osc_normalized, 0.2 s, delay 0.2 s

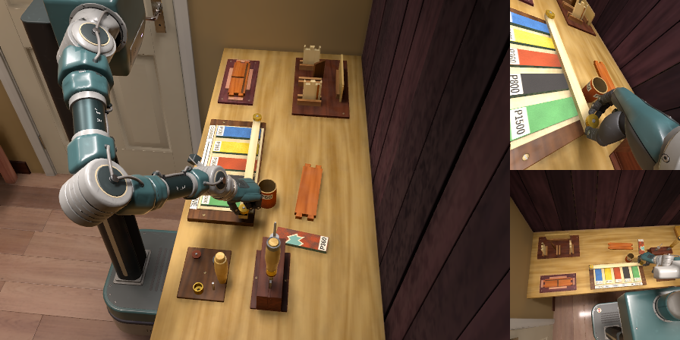R 389 -198 61, 1 1 -100, 77 64 1, 22, tips 15 27 125, 24 64 126, 6 65 126, -10 40 66, -22 39 59. Base. Camera 483 -1003 1094, -5 67 -74, 100 8 0

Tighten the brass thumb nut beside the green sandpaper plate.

[0.002, 0.001, -0.002, 0.002, 0.001, -0.111, 0.94, 0.013, 0.093, -0.060, -0.003, -0.054, -0.022, -0.005, -0.047, -0.029, 0.000, 0.000, 0.000, 0.001, 0.000, -0.009, 0.000, 0.000, 0.000]
